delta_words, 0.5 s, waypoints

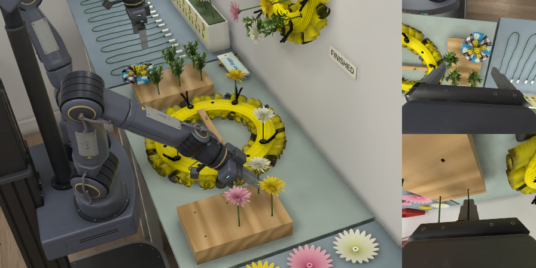R 43 1046 1134, 71 71 0, 0 0 100, 2. L -293 902 1722, 0 100 0, -32 0 95, 110. Base. Camera 1136, -6 61 79, 99 10 0

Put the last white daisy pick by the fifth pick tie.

R left 8 up 75 away 26 ccw 6 close 1 L right 0 B500500500
